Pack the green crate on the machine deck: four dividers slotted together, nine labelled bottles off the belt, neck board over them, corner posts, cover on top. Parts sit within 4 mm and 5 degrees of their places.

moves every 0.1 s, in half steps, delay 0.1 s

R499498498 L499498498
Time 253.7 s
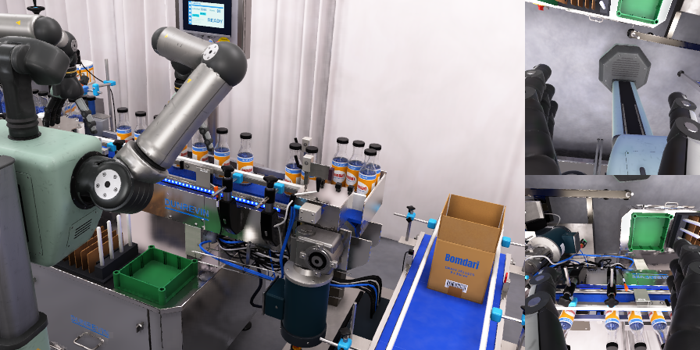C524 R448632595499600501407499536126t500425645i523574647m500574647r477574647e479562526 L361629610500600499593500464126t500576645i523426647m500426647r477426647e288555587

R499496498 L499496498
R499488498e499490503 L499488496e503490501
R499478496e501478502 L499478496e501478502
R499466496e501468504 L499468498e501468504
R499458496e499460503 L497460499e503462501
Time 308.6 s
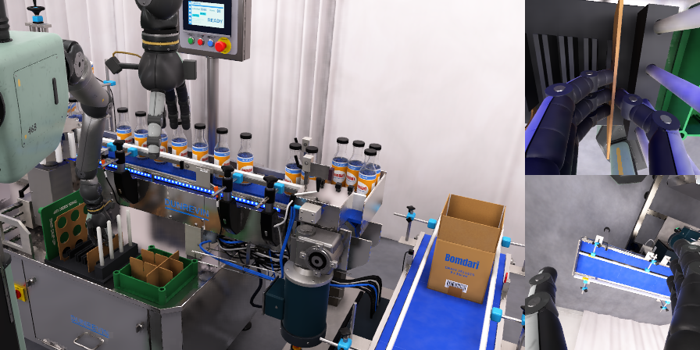C524 R457579462501600501506499600126t500425645i523574647m500574647r477574647e401510412 L357764669511599510589495456000t500508644i523493646m500493646r477493646e369621648

L486418503506500511500
L473410502509498520500
L460412494512498523500
L452420470508498518500
L452428444503498509500
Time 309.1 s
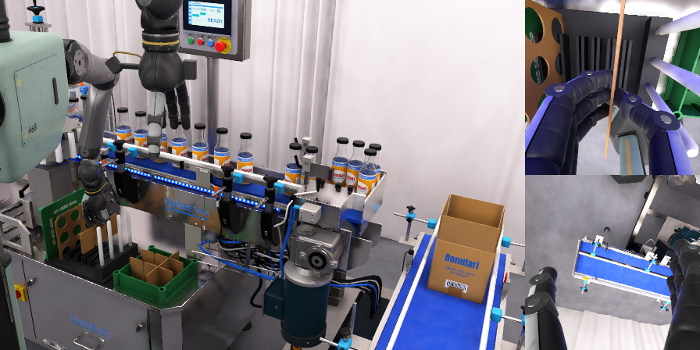C524 R457579462501600501506499600126t500425645i523574647m500574647r477574647e401510412 L352743670498598517590509457000t500508644i523493646m500493646r477493646e373599658

L456424437501500504500
L467418444
L478406459
L493400473
L524410477
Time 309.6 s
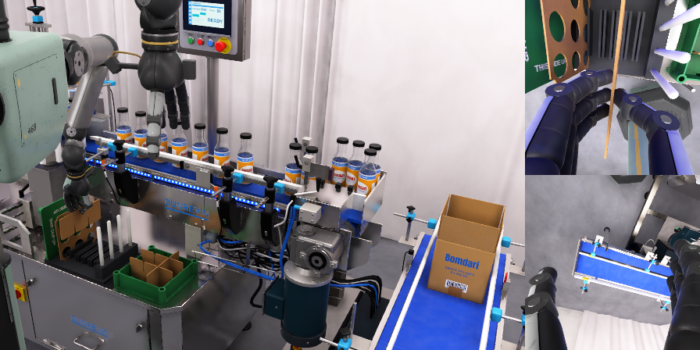C524 R457579462501600501506499600126t500425645i523574647m500574647r477574647e401510412 L342721656493598519589515457000t500508644i523493646m500493646r477493646e373580661

L554430474
L580460469
L595486468
L601500473
L601510475
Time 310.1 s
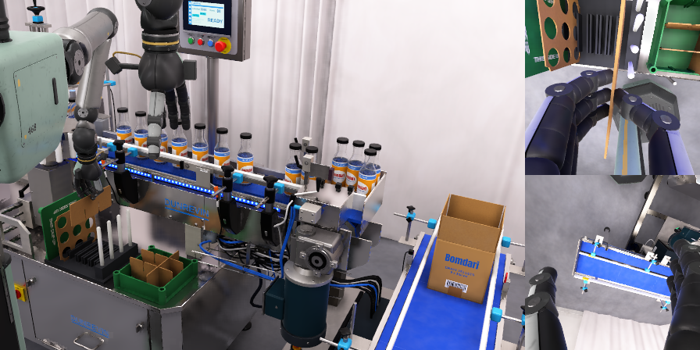C524 R457579462501600501506499600126t500425645i523574647m500574647r477574647e401510412 L359706649494598519589514457000t500508644i523493646m500493646r477493646e374562660

L597528481504498499500
L589548489
L575566498506500498500
L567580505507500496500t500480489r500513494
L559584508507500496500
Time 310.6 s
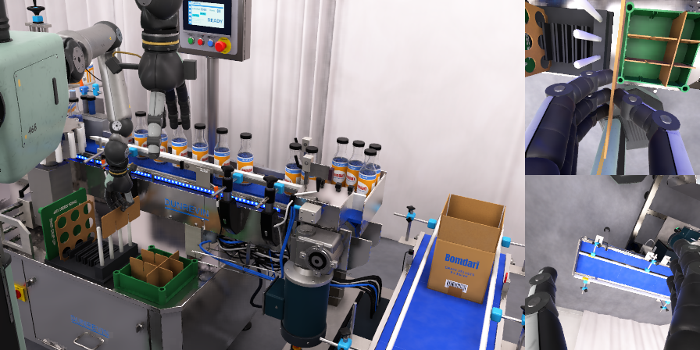C524 R457579462501600501506499600126t500425645i523574647m500574647r477574647e401510412 L384716645494598521590514458000t500508644i523493646m500493646r477493646e376575661

L558584508507500496500
L551576508505500496500
L544568506506500498500e527572479
L533548504506500498500
L522528501
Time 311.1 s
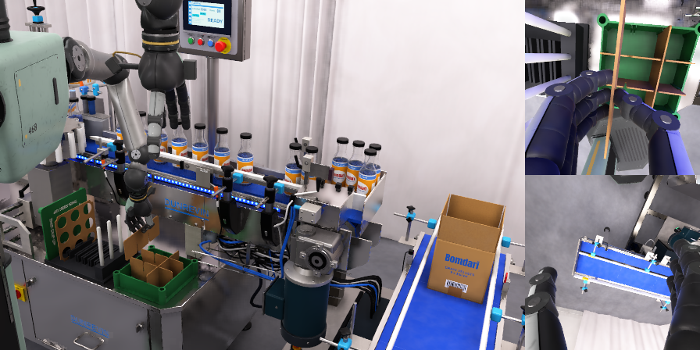C524 R457579462501600501506499600126t500425645i523574647m500574647r477574647e401510412 L399738648497596526590514459000t500508644i523493646m500493646r477493646e382599657

L507512502
hold
hold
hold
hold
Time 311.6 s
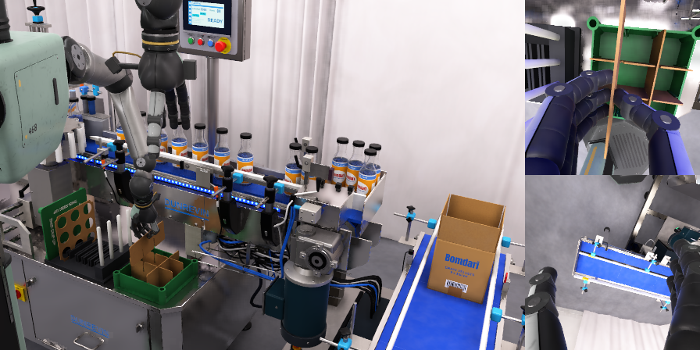C524 R457579462501600501506499600126t500425645i523574647m500574647r477574647e401510412 L402743649497596528590514459000t500508644i523493646m500493646r477493646e384603655

hold
L499508496499498496500
L499518496496498495500
L499522496
L499522498
L497526497
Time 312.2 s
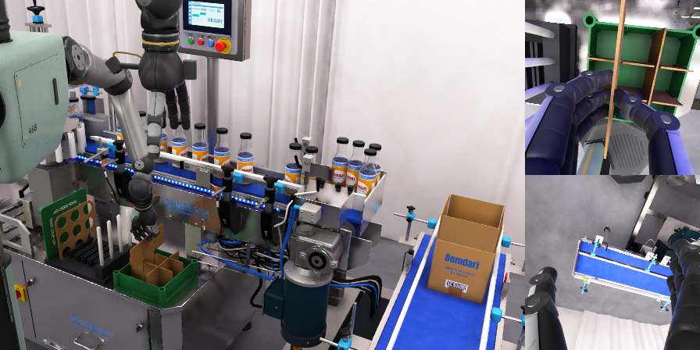C524 R457579462501600501506499600126t500425645i523574647m500574647r477574647e401510412 L403746649499597526591512460000t500508644i523493646m500493646r477493646e384605654

L497528499
L499526498
L499520498
L496514493
L492510490498500501500
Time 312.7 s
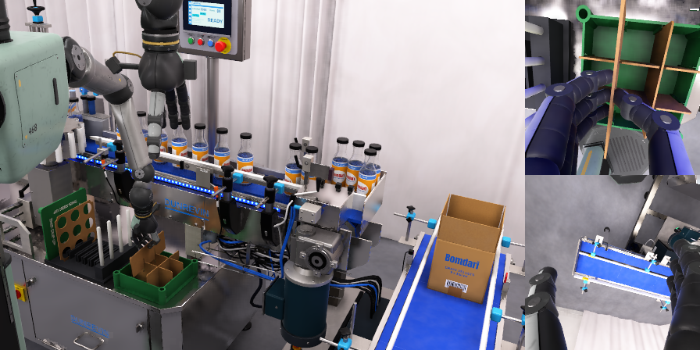C524 R457579462501600501506499600126t500425645i523574647m500574647r477574647e401510412 L403753648499597526591512460000t500508644i523493646m500493646r477493646e385612651

L496510495494500502500
L501512504493500504500
L502518506491500505500
L503526508489500506500
L504536505
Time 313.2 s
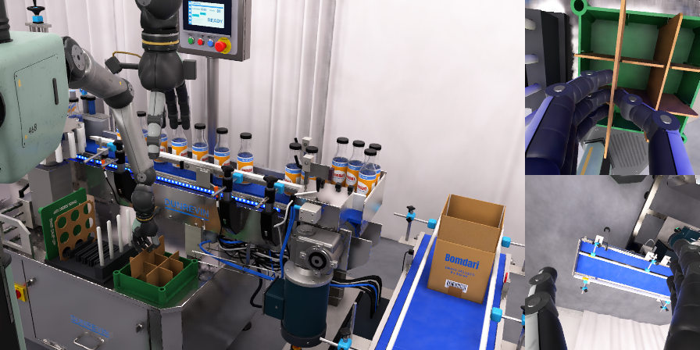C524 R457579462501600501506499600126t500425645i523574647m500574647r477574647e401510412 L402758648497598521591512459000t500508644i523493646m500493646r477493646e385615650

L503544501
L499538498
L497524499
L498510501
hold
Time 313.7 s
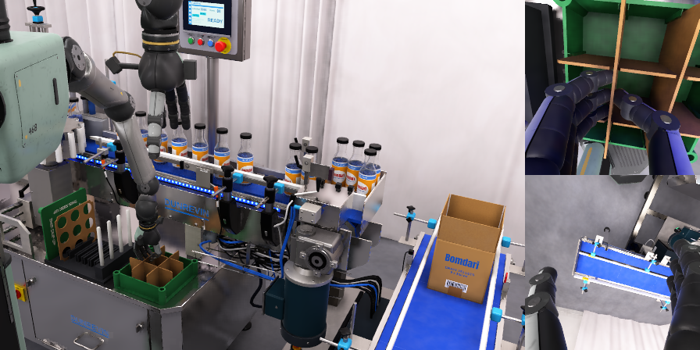C524 R457579462501600501506499600126t500425645i523574647m500574647r477574647e401510412 L403768649495598518590512459000t500508644i523493646m500493646r477493646e387623644

hold
L499500498t500485492i500510495m500509496r500510495
L499500498500502500500t500495498i500503499m500503499r500504499
Lt500501500i500499500m500499500r500499500
hold
Lt500501500i500499500m500499500r500499500
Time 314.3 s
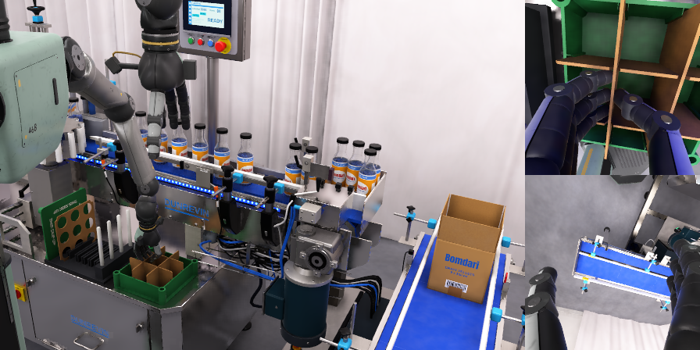C524 R457579462501600501506499600126t500425645i523574647m500574647r477574647e401510412 L403768649495598518590512458000t500509644i523492647m500492646r477492647e387624644

Lm500499500r500499500
Lt500503500i500497500m500497500r500497500
L497496499t500508500i500492500m500493500r500492500
L497478499t500512500i500489500m500490500r500489500
L497456499t500513500i500488500m500488500r500488500
L500428500499498498500t500513500i500488500m500488500r500489500
L504406501t500512500i500488500m500488500r500489500
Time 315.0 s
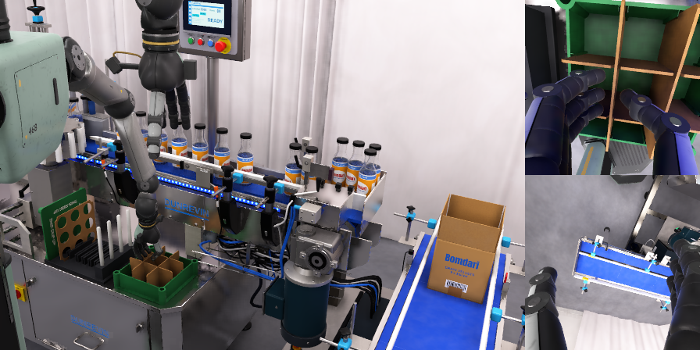C524 R457579462501600501506499600126t500425645i523574647m500574647r477574647e401510412 L403764649495598518590512458020t500520644i523481647m500482646r477481646e386620647

L509394501497500497500t500513500i500488500m500488500r500488500
L511392501495502497500i500491500m500491500
L509390501493502498500
L513388500493502498500
L513390500495502497500
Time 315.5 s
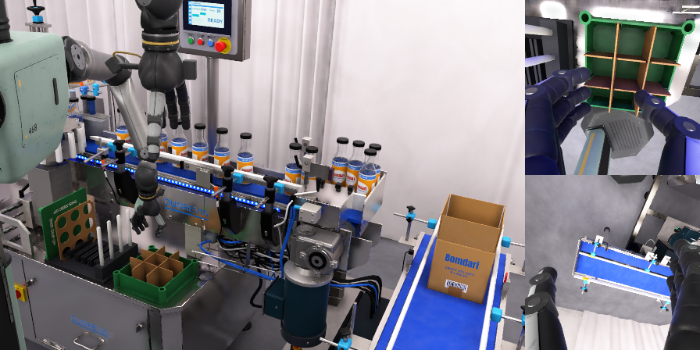C524 R457579462501600501506499600126t500425645i523574647m500574647r477574647e401510412 L406736649498599515590509457051t500535645i523467647m500467646r477467647e382595658

L511388503495500497500
L511388503495500497500
L509392503493502498500
L509392509
L511390515495500497500
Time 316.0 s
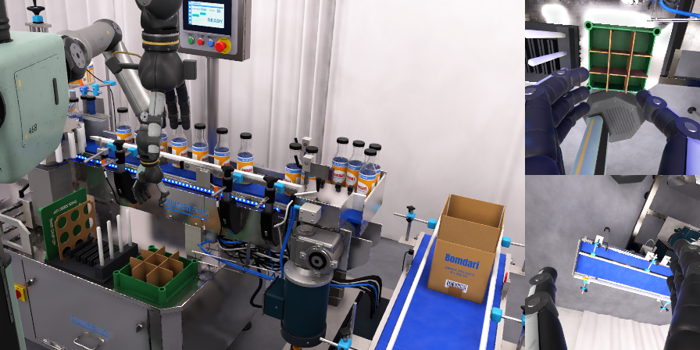C524 R457579462501600501506499600126t500425645i523574647m500574647r477574647e401510412 L409706650500599510590504456052t500536644i523466647m500466646r477466647e375568661

L509392520e460420486
L505396528496500499500e452426482
L504396537
L504400543
L503402547498500501500
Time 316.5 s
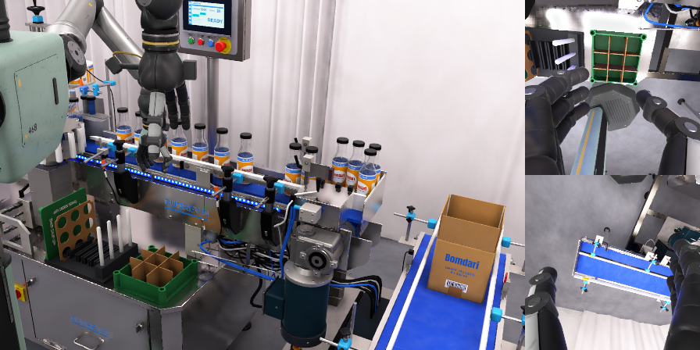C524 R457579462501600501506499600126t500425645i523574647m500574647r477574647e401510412 L412677657502600507590502456052t500536644i523466647m500466646r477466647e364546656

L501406554
L498412564498500501500
L495420573
L490438583498500501500
L485454594
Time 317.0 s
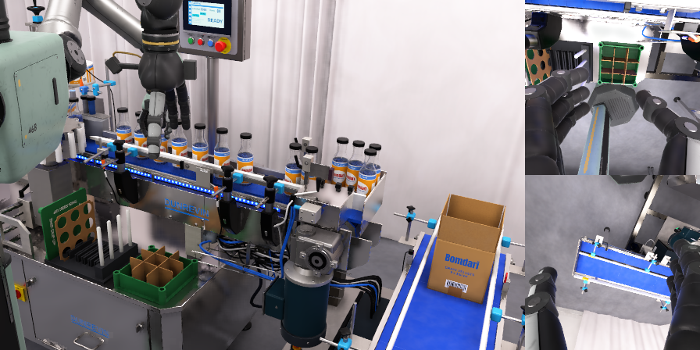C524 R457579462501600501506499600126t500425645i523574647m500574647r477574647e401510412 L412652674502600506589501455052t500536644i523466647m500466646r477466647e356532649

L483470602498500501500e515508508
L480486606e524520515
L478496604e533526518
L477500602501500502500e539532521
L479502595
